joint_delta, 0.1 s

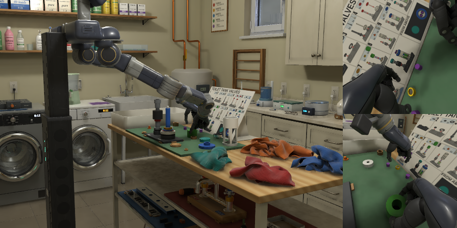R joints 23 62 -85 38 115 -51 -36, 603 -69 51, -30 36 -88, 77 64 0, 33, tips 15 13 125, 15 79 125, 6 43 73, -10 40 65, -21 39 59. L joints 10 77 -115 41 74 -29 15, 706 100 64, 13 22 -97, -86 51 0, 40, tips 16 -9 124, 15 -84 126, 6 -44 74, -10 -40 66, -22 -39 60. Torso joints 703. Base. Camera -468 -1840 451, 46 87 -15, 88 -47 0

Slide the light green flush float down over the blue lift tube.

R501499499501498502500509t500494500i500507500m500500500r500500501l500500501 L500500500499501500499500t500500500i500500500m500500500r500500500l500500500
